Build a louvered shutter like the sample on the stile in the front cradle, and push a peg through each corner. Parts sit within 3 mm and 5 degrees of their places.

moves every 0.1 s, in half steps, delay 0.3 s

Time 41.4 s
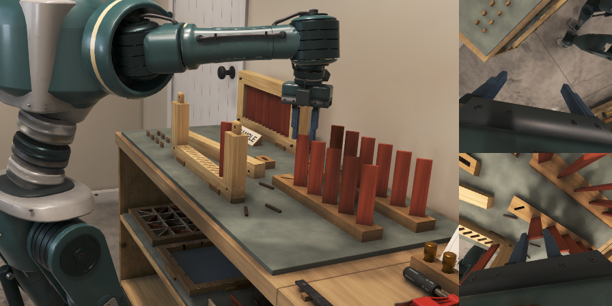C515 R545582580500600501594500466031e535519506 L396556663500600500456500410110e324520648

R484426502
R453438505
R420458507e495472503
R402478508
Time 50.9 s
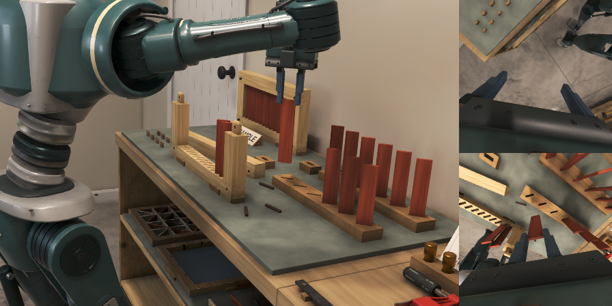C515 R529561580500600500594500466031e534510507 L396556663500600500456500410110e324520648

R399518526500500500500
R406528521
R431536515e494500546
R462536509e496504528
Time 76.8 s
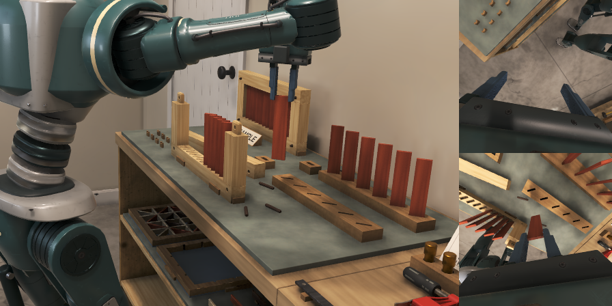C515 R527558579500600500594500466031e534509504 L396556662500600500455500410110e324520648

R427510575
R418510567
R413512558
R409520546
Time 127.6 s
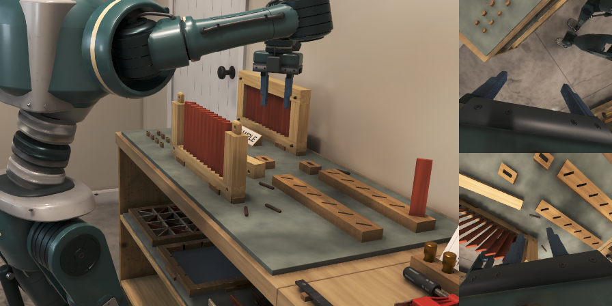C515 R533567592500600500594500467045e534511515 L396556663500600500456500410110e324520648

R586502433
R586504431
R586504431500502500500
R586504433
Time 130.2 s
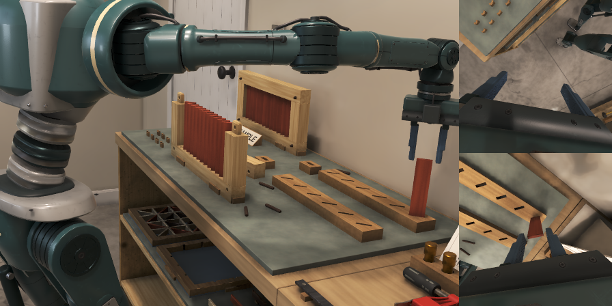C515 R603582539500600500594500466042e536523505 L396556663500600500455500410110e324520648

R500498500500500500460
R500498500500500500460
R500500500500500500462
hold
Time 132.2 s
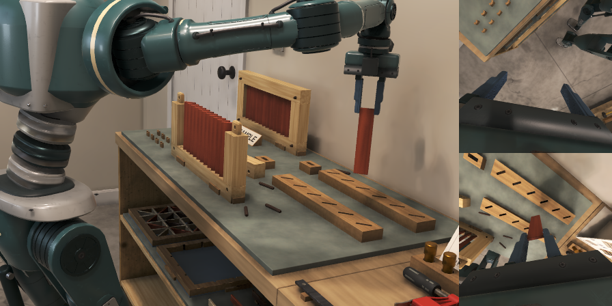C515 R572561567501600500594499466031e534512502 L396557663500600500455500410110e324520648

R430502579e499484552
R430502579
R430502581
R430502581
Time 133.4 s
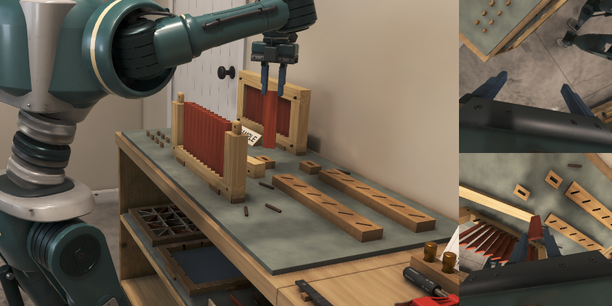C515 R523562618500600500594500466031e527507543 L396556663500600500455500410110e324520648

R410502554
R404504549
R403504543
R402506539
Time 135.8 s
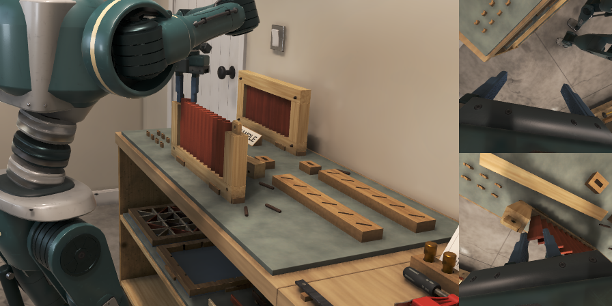C515 R471576642500600501594501467031e502512574 L396557663500600500456500410110e324520648

R500504500500500500511
hold
hold
hold
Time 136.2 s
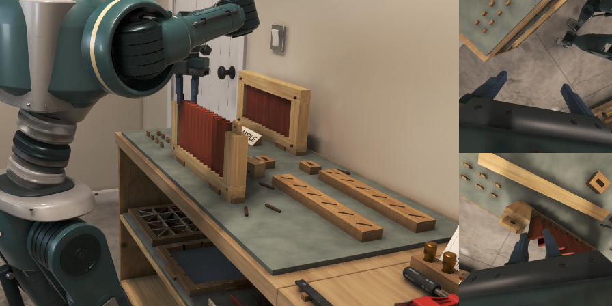C515 R471576642500600501594500467032e502512574 L396556662500600500455500410110e324520648

R500498500
hold
hold
hold
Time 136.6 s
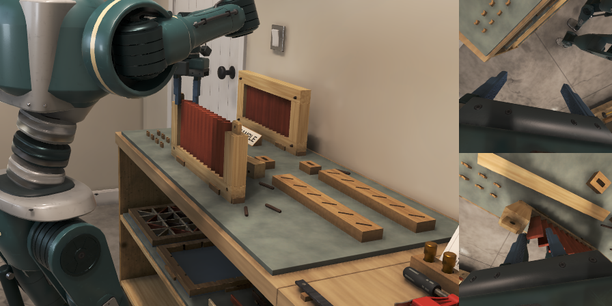C515 R471577642500600501594501467042e502513574 L396556662500600500456500410110e324520648

hold
hold
hold
R502472500
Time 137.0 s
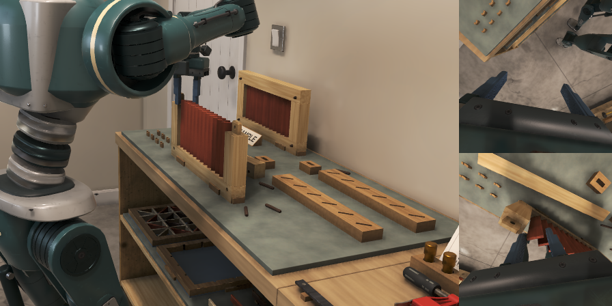C515 R471577642500600501594501467042e502513574 L396556663500600500456500410110e324520648

R508448503500498500503
R536456515500480500500
R567484530500460500506
R576524533500446500500
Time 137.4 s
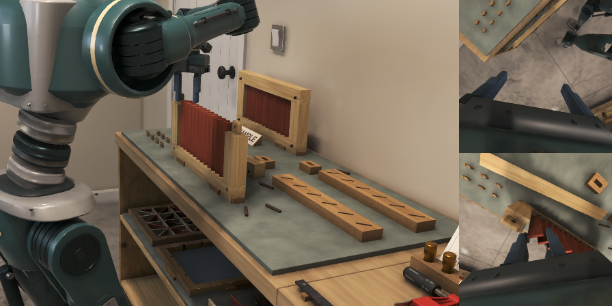C515 R472571643500600501594501467043e502510574 L396556663500600500455500410110e324520648

R565558529500436500504
R545580523500432500500
R532590517500432498500
R524598516500436498500
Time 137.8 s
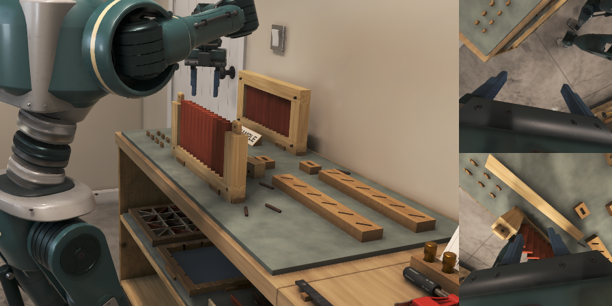C515 R486575649499600501600501505053e502516575 L396556663500600500455500410110e324520648

R518598515500444500500
R509582507502464500500
R502558502502482498500
R502530500
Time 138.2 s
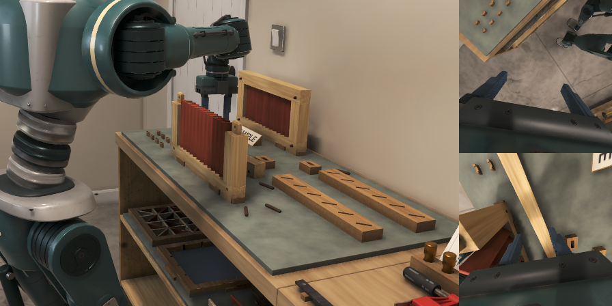C515 R492596653499600500586501550053e498529579 L396556663500600500455500410110e324520648

hold
hold
hold
hold
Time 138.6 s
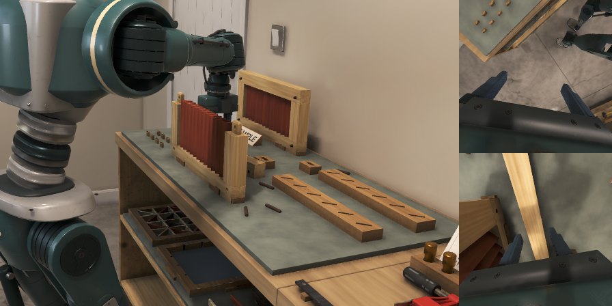C515 R492604653500600501582500557053e496534579 L396556663500600500455500410110e324520648

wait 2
R498518502500500502493
R498534502
R496540501
R500534502
R500520500
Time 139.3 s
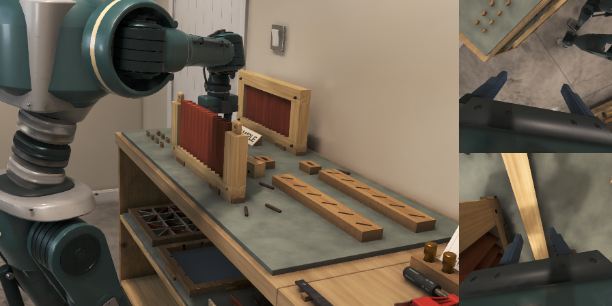C515 R492606653499600501582500557046e495536579 L396556662500600500456500410110e324520648

hold
hold
R500500500500500500460
R500500500500500500460
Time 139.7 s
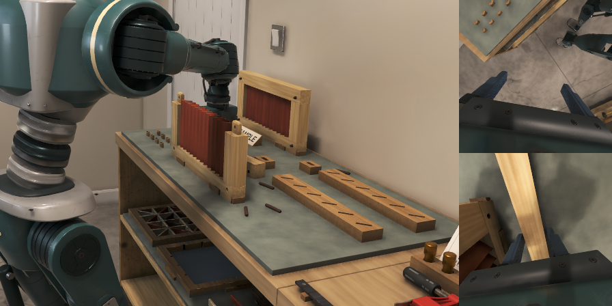C515 R492612653499600501582500557046e493539580 L396556663500600500455500410110e324520648

R500500500500500500460
R500500500500500500464
hold
hold
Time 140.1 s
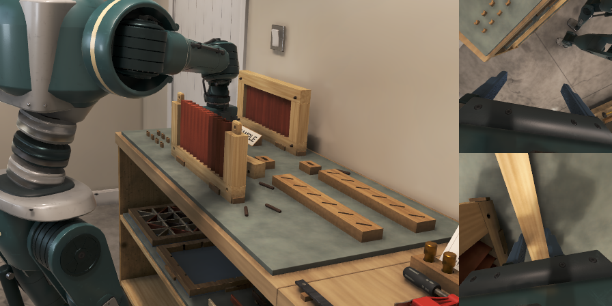C515 R492612653499600501582500557036e493539580 L396556663500600500455500410110e324520648

R498476498
R499452492
R499426480500504500500
R497412467
R496408457498506502500e554430463 Le500502500
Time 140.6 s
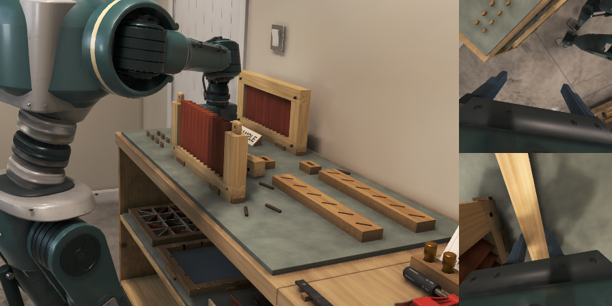C515 R492607653499600501582500557035e496536579 L396557663500600500455500410110e324520648

R497408451498508502500
R497410449498508500500
R495410449500508500500
R495410449500510500500
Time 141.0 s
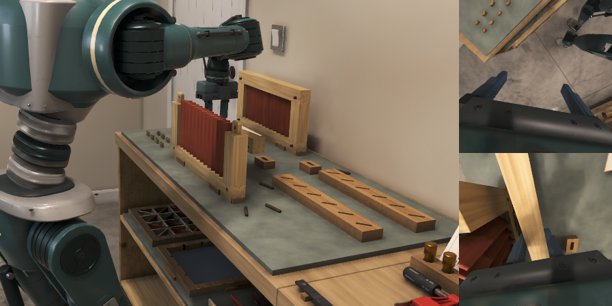C515 R491588644499600500585501553035e508522571 L396557663500600500455500410110e324520648

R495412449500510500500
R492418440500508500500
R485432431498508502500
R481452421498506502500
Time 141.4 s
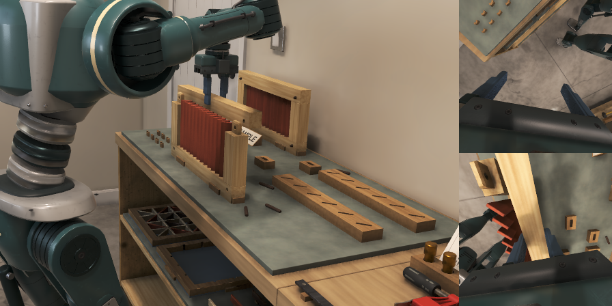C515 R490569632500600501588500547035e516510561 L396557663500600500456500410110e324520648

R477474418498504500500
R482504439
R489524466
R496522487500502502500
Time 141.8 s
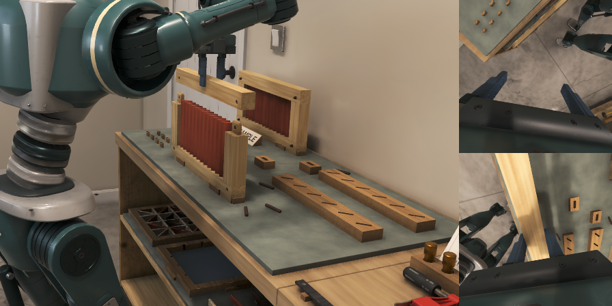C515 R487558616500600500590500543035e522503549 L396556662500600500455500410110e324520648

hold
R500498500500500500500
hold
hold
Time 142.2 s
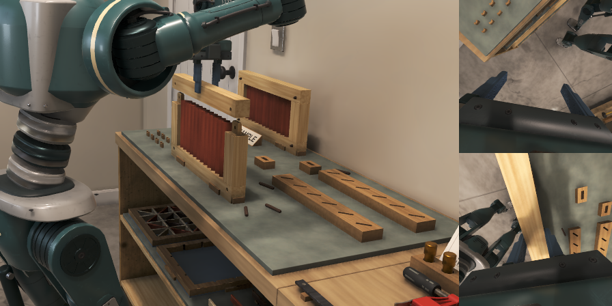C515 R485562611499600500591501542035e524504546 L396557663500600500456500410110e324520648

hold
hold
R500508500
R498516500502500500500
R498518498
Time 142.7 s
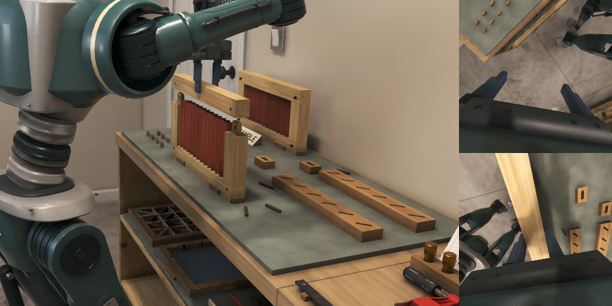C515 R485562611499600500591501542035e524504546 L396557663500600500455500410110e324520648

R500514498
R500512500
R500510500
R500506500
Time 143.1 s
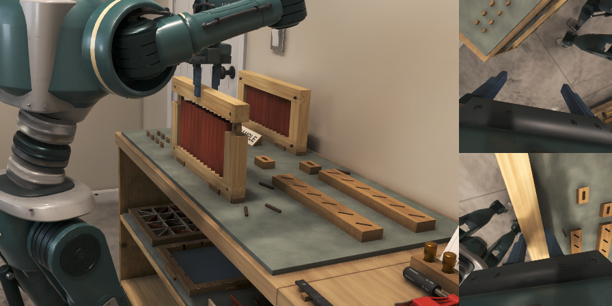C515 R485565611499600501591500542035e525506546 L396556663500600500455500410110e324520648

hold
hold
R500506500
R500512500e497498504
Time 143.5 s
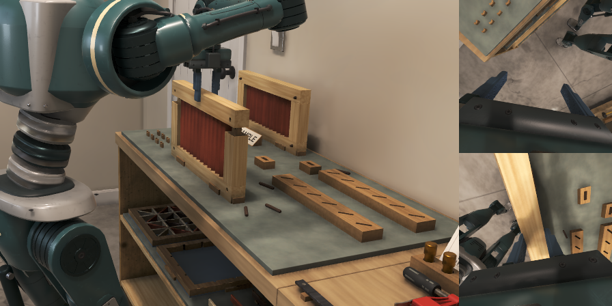C515 R485567611499600501591500542035e525507547 L396557663500600500455500410110e324520648

R500516500
R500514500
R500514498
R500510500
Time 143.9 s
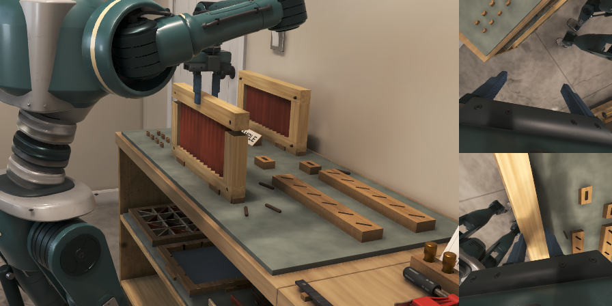C515 R485570611499600501591500542035e525507547 L396556663500600500455500410110e324520648

R500506500
hold
hold
R500502500500500500515
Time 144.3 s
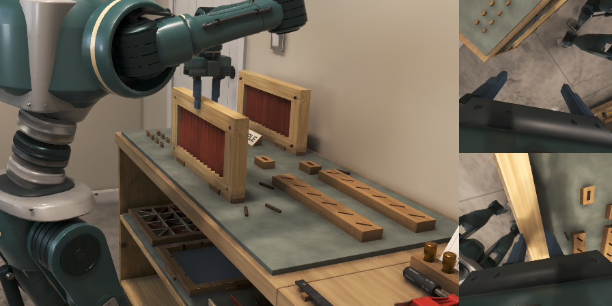C515 R485572611499600501591500542035e525508547 L396556663500600500455500410110e324520648

hold
hold
hold
hold
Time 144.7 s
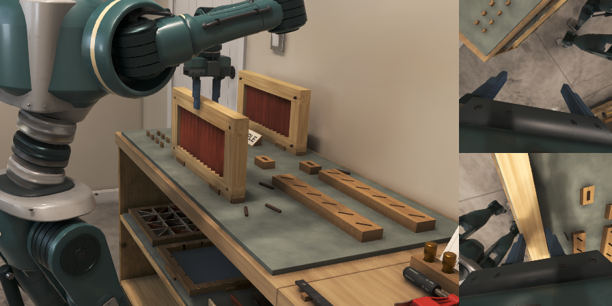C515 R485572611500600501591500542048e525508547 L396557662500600500455500410110e324520648

hold
R500478500
R504454499500498500500
R520446499500494500500
R543452496500488500500
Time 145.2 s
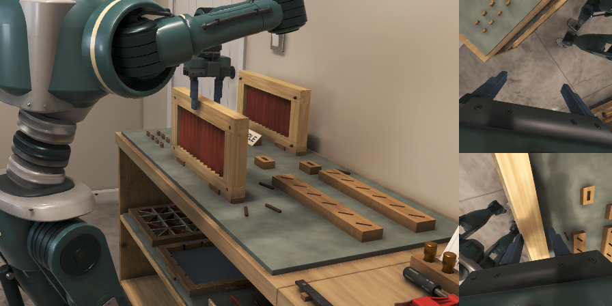C515 R485571611499600501591500542050e525507547 L396557663500600500456500410110e324520648

R570482494500478500500
R586518492500468502500
R586548492502460502500
R576564491502454500500
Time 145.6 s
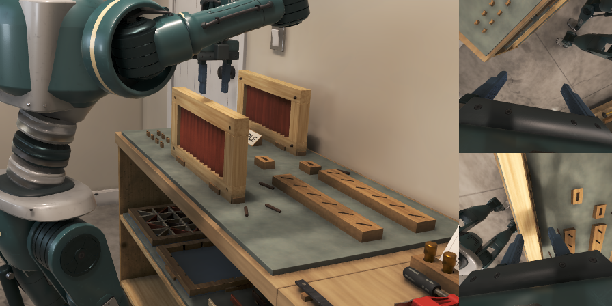C515 R494562610500600501586500551050e527505542 L396557663500600500455500410110e324520648

R564576489502452500500
R554584487502452500500
R552588487502452500500e511542481
R552586487502456502500e506534489
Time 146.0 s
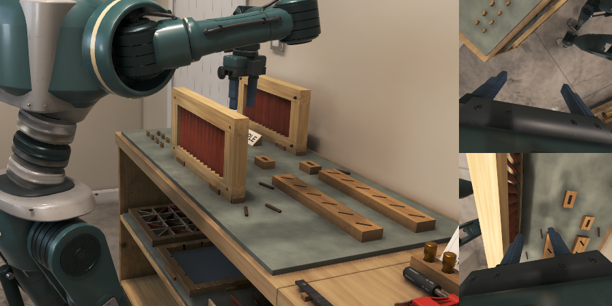C515 R511575609498600502565500576050e531515535 L396556662500600500455500410110e324520648

R554584487500462502500e506540489 Le498496498
R552578487500468500500e505542491
R542560490502482498500e503526496
R529544492e501520496
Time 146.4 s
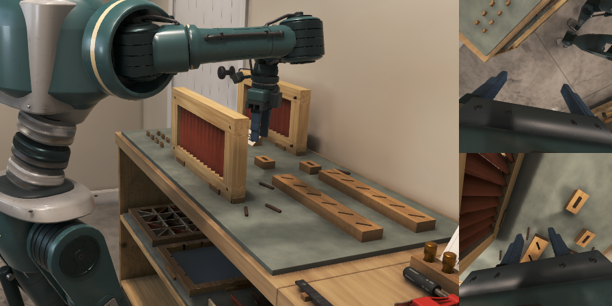C515 R523594606496600501536501593050e533524532 L396557663500600500456500410110e324520648

R516520498500498500500
R504506499
hold
hold
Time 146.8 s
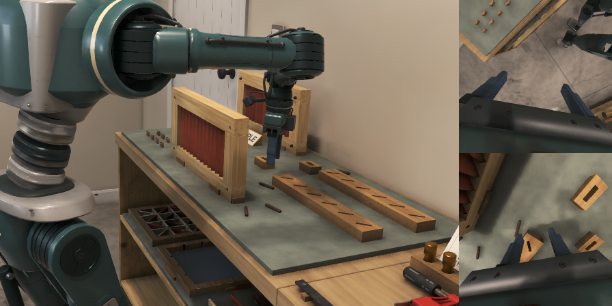C515 R530604604496600501528500596050e533529531 L396556663500600500456500410110e324520648

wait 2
B500501497
B500504488
B501508475
B502513462
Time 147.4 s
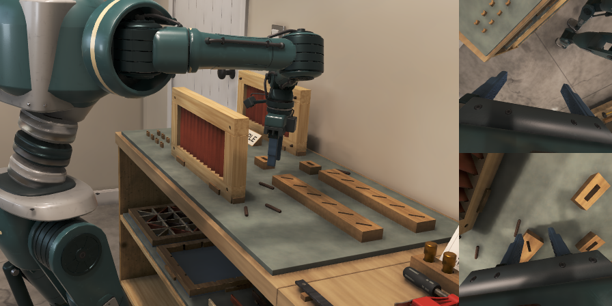C515 R530604604496600501528500596050e533529531 L396556663500600500455500410110e324520648

B502517451
B503520441
B503523434
B504524429
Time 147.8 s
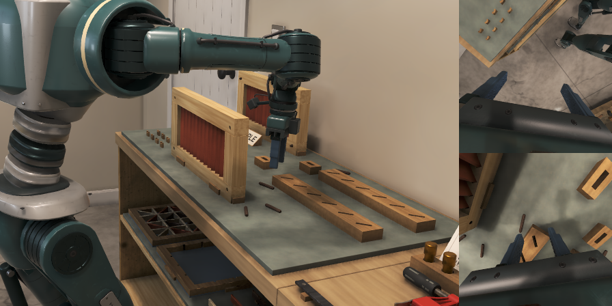C515 R533604596496600502536500593050e528529521 L404556666500600500448500415110e333520661

B504525426
B504525427
B504524430
B504522434
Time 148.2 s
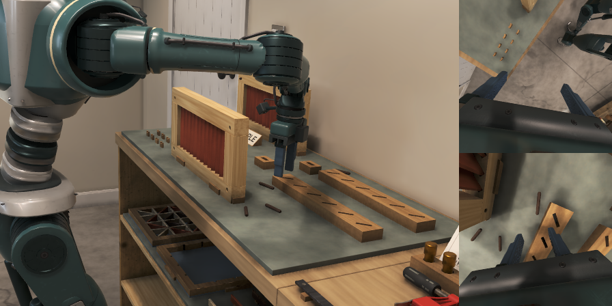C515 R535604577497600502555500584050e515529504 L424556673500600500431500428110e354520682

B503520442
B502517450
R500500500 B502513461
B501509474
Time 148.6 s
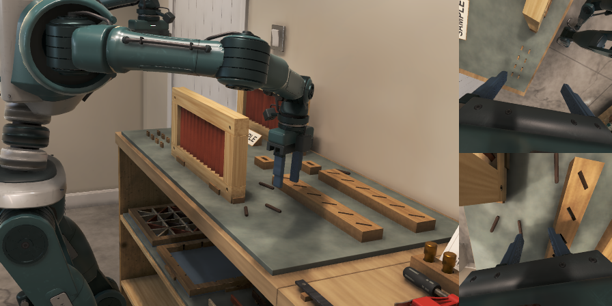C515 R534604558497600503571500570050e499529491 L445557675500600500417500444110e378520698

B500504487
hold
hold
hold
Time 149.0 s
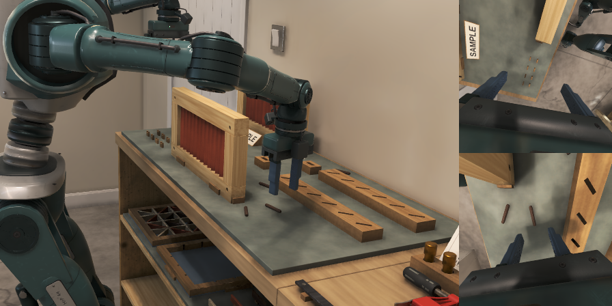C515 R532604548497600503578500562050e492529487 L456557674500600500412500453110e389520704

hold
hold
R500502500500500500489
R498516502
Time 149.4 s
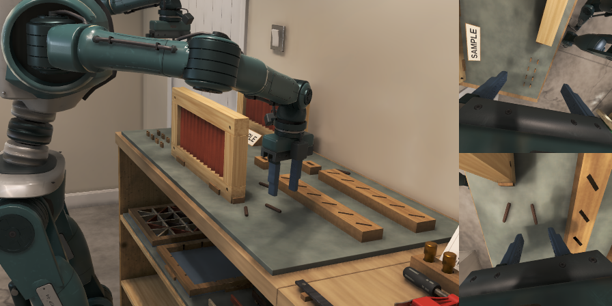C515 R532604548497600503578500562050e492529487 L456557674500600500412500453110e389520703

R497530506500500500488
R497534506
R498530502
R500518500
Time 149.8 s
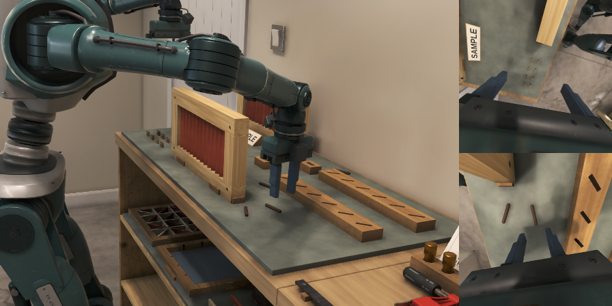C515 R531608549497600503578500562036e492531488 L456556674500600500412500453110e389520704

hold
hold
hold
hold
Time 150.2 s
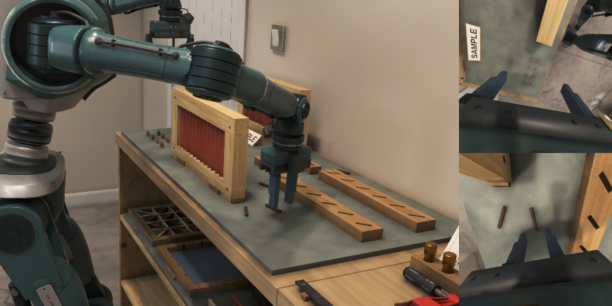C515 R531612549497600503578500562036e492533489 L456556674500600500412500453110e389520704

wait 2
R502510500500500500484
R502522500502502500500
R502524500
R502518500
R500514500
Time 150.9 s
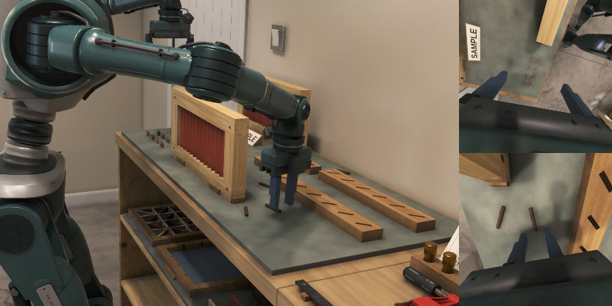C515 R532614549497600504579500562025e492534489 L456556674500600500412500453110e389520704

R500512500
R500508500
hold
hold
